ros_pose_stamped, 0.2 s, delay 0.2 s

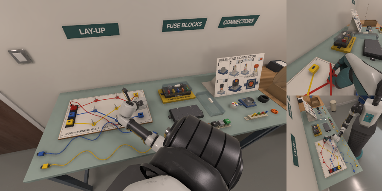R 405 -481 57, 55 -35 -76, -49 -87 5, 5, tips 17 33 124, 15 61 125, 7 45 63, -10 42 56, -22 41 51. Base. Head -52 45. Camera 39 -67 680, 43 -55 -71, -79 -62 0
pose: {position: {x: 0.4051, y: -0.4809, z: 0.0571}, orientation: {x: 0.910, y: -0.231, z: 0.328, w: 0.110}}
gripper: {position: 0.0051}
thumb: {thumb_x: 0.0174, thumb_y: 0.0327, thumb_z: 0.1242}
index: {index_x: 0.0154, index_y: 0.0610, index_z: 0.1253}
middle: {middle_x: 0.0069, middle_y: 0.0447, middle_z: 0.0625}
ring: {ring_x: -0.0102, ring_y: 0.0419, ring_z: 0.0563}
little: {little_x: -0.0217, little_y: 0.0410, little_z: 0.0510}
base: {forward: 0.0000, left: 0.0000, turn_left: 0.000}
head: {pan: -0.908, tilt: 0.793}

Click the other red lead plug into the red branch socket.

pose: {position: {x: 0.4048, y: -0.4802, z: 0.0498}, orientation: {x: 0.905, y: -0.256, z: 0.318, w: 0.121}}
gripper: {position: 0.0000}
thumb: {thumb_x: 0.0181, thumb_y: 0.0624, thumb_z: 0.1114}
index: {index_x: 0.0215, index_y: 0.0311, index_z: 0.1114}
middle: {middle_x: 0.0069, middle_y: 0.0447, middle_z: 0.0624}
ring: {ring_x: -0.0104, ring_y: 0.0421, ring_z: 0.0561}
little: {little_x: -0.0217, little_y: 0.0420, little_z: 0.0510}
base: {forward: 0.0001, left: 0.0000, turn_left: 0.000}
head: {pan: -0.905, tilt: 0.793}
